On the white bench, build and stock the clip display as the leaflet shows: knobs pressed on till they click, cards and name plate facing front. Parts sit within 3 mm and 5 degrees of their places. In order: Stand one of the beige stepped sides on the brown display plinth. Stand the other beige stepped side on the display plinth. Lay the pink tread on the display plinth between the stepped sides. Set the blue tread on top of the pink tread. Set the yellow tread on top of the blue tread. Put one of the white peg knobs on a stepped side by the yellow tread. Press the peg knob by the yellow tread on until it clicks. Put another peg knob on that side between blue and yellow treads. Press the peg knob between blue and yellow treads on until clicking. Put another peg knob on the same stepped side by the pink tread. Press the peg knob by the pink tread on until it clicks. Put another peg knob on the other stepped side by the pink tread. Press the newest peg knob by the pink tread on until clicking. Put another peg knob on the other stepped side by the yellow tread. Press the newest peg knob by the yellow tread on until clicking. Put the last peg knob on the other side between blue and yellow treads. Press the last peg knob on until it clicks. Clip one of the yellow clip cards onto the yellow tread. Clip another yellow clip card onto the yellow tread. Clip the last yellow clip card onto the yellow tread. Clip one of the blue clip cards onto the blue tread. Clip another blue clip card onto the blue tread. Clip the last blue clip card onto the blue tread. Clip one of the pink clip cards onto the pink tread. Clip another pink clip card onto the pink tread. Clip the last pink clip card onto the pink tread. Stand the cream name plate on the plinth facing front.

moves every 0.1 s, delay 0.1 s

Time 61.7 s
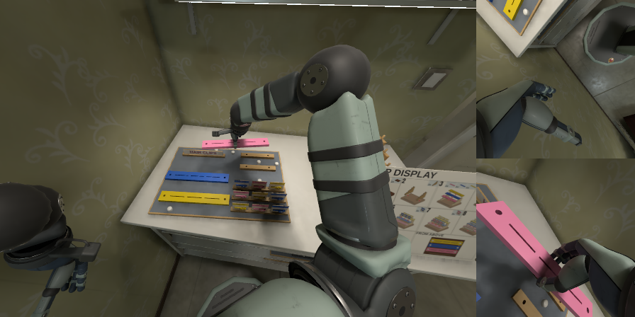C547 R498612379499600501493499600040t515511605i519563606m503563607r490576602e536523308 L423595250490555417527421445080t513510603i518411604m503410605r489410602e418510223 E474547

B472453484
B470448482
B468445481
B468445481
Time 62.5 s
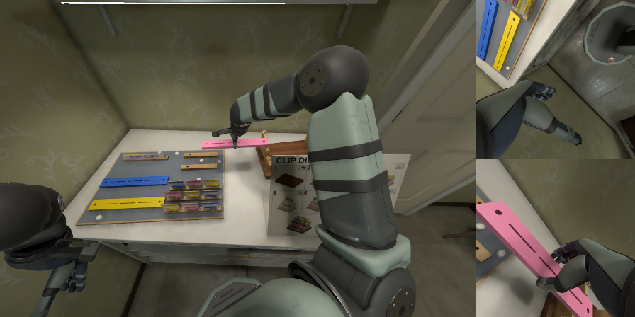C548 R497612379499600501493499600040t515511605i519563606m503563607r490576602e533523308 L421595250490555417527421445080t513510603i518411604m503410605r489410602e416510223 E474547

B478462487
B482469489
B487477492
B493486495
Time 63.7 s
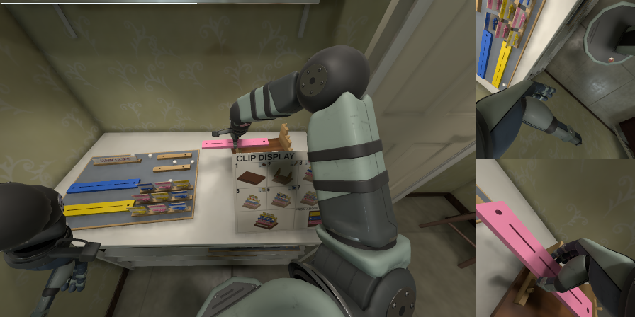C547 R497612379499600501493499600040t515511605i519563606m503563607r490576602e534523308 L421595250490555417527421445080t513510603i518411604m503410605r489410602e416510223 E474547

hold
hold
R513500499500499500500
R528501500500497500500
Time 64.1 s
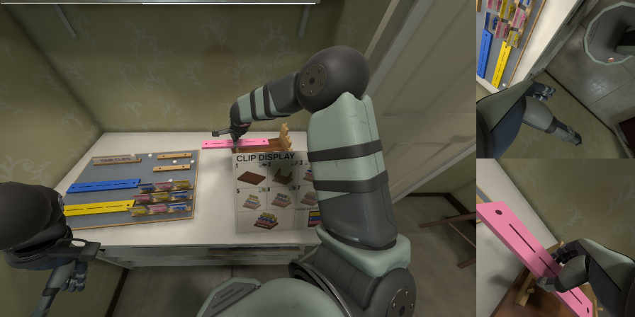C547 R499612379499600501492499600040t515511605i519563606m503563607r490576602e536523308 L422595250490555417527421445080t513510603i518411604m503410605r489410602e417510223 E474547

R540503501500496500500
R547503502500495500500
R551504502500494500500
R550504502500494500500
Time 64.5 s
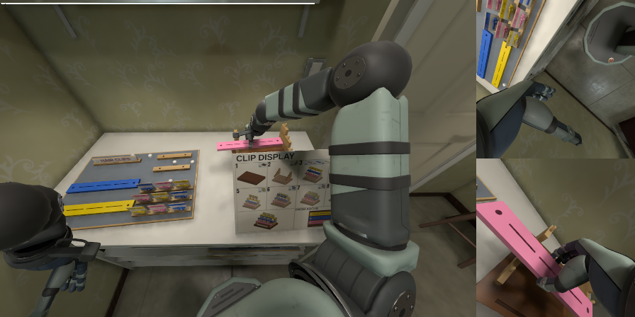C547 R518614380499600501485499599040t515511605i519563606m503563607r490576602e551522308 L421595250490555417527421445080t513510603i518411604m503410605r489410602e416510223 E474547

R544505501499495500500
R537507500500496500500
R522512500
R506513499
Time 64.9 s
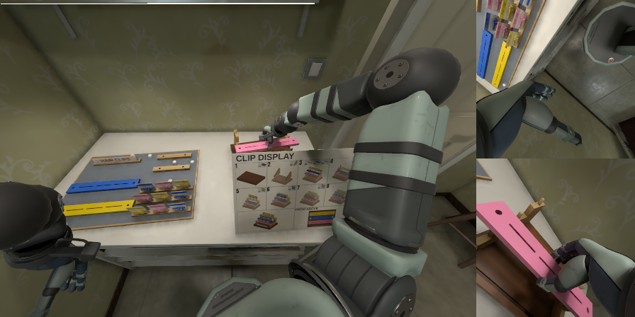C547 R533618381498600501478499598040t515511605i519563606m503563607r490576602e563524308 L421595250490555417527421445080t513510603i518411604m503410605r489410602e416510224 E474547

R499508499
hold
hold
R500498498
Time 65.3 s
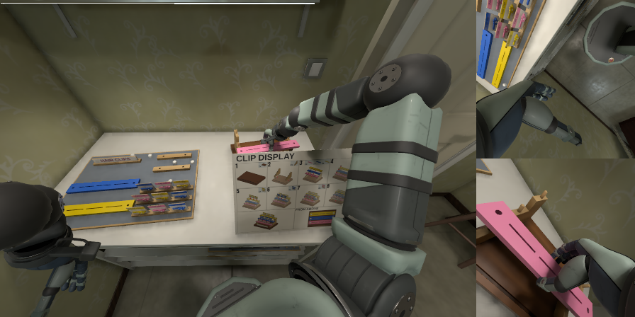C548 R534620381498600501479499598040t515511605i519563606m503563607r490576602e563525309 L421595250490555417527421445080t513510603i518411604m503410605r489410602e416510223 E474547

hold
hold
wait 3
R499499498
hold
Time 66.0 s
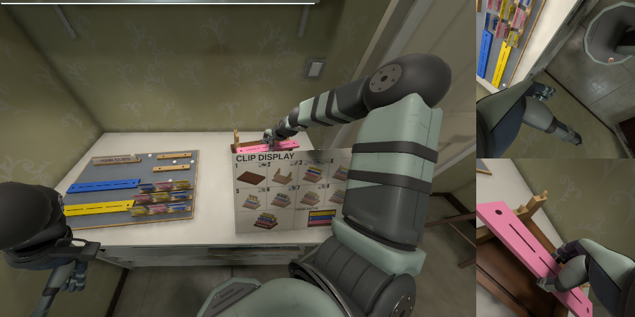C547 R533620381498600501479499598040t515511605i519563606m503563607r490576602e563525309 L421595250490555417527421445080t513510603i518411604m503410605r489410602e416510223 E474547

hold
hold
R500503499
R500508498
R500510498
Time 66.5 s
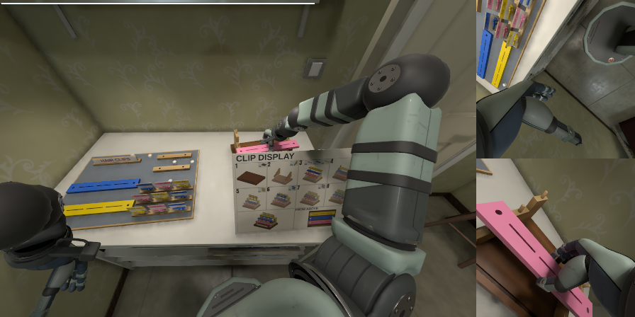C547 R533622381498600501479499598040t515511605i519563606m503563607r490576602e563526310 L421595250490555417527421445080t513510603i518411604m503410605r489410602e416510223 E474547

R500509498499499501500
R500505499
R500501499500500500500
hold
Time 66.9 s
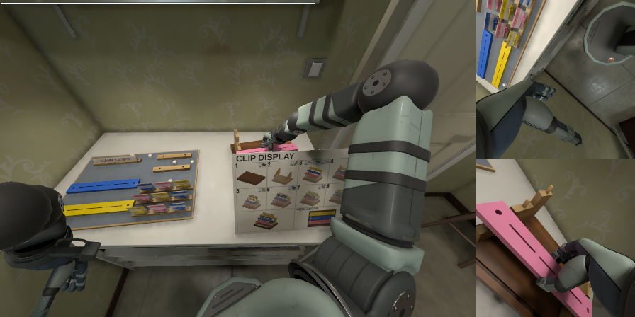C548 R533625381498600500478500598040t515511605i519563606m503563607r490576602e563528311 L421595250490555417527421445080t513510603i518411604m503410605r489410602e416510223 E474547

hold
hold
hold
R501500499501500499500
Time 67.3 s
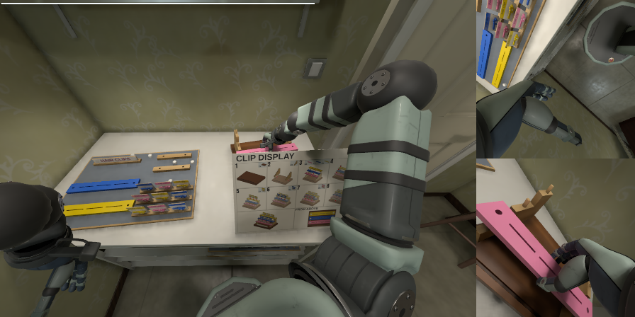C547 R533625381498600500478500598040t515511605i519563606m503563607r490576602e563528311 L421595250490555417527421445080t513510603i518411604m503410605r489410602e416510223 E474547

hold
R500500499
R499500499
R499500499
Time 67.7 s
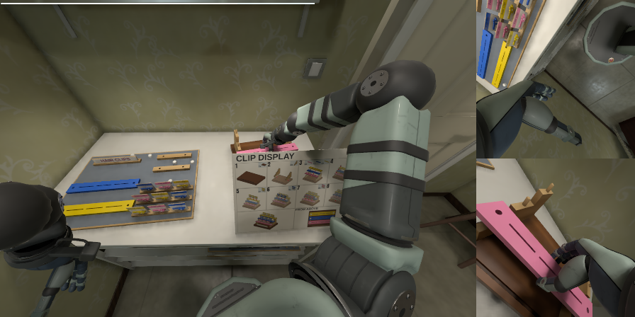C547 R533626381499600501478499598040t515511605i519563606m503563607r490576602e562528312 L421595250490555417527421445080t513510603i518411604m503410605r489410602e416510223 E474547

R499500498
R500500497
hold
R501500499
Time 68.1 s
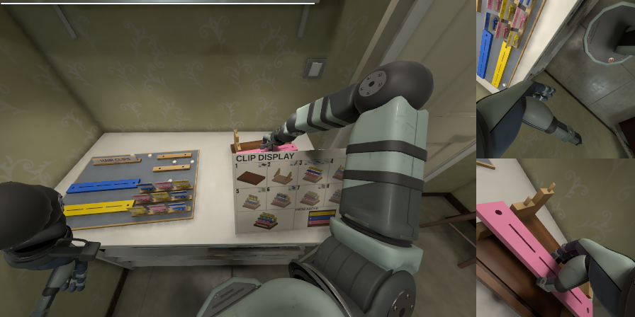C547 R533626381499600501478499598040t515511605i519563606m503563607r490576602e562528312 L421595250490555417527421445080t513510603i518411604m503410605r489410602e416510223 E474547

hold
R500501499
hold
hold
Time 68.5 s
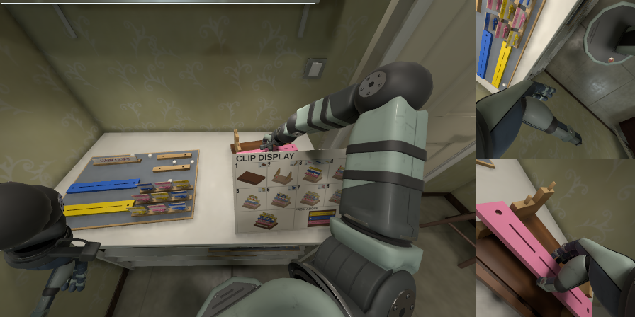C547 R533627381499600501478499598040t515511605i519563606m503563607r490576602e562529312 L421595250490555417527421445080t513510603i518411604m503410605r489410602e416510223 E474547

hold
hold
hold
R500502499500500501500
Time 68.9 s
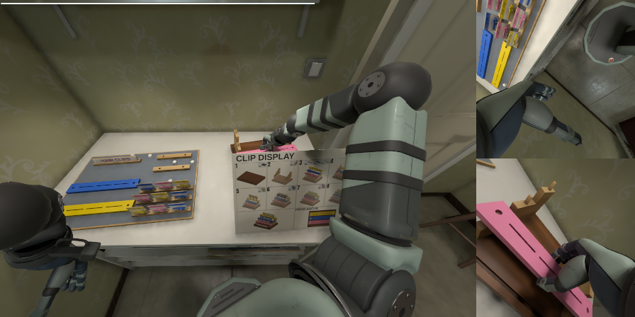C547 R533627381499600501478499598040t515511605i519563606m503563607r490576602e562529312 L421595250490555417527421445080t513510603i518411604m503410605r489410602e416510223 E474547

R500506499
R500508499
R499507499
hold
